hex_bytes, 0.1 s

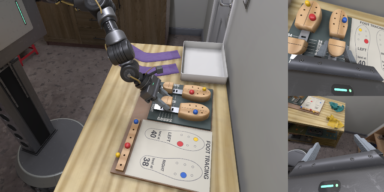R -678 382 232, 80 58 -16, 6 -34 -94, 110. L 78 667 636, 71 69 -18, -24 0 -97, 47. Base. Camera 1558, -2 70 71, 100 3 0

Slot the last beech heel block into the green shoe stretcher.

8008008008008008000007F4801804800800800A90800800800
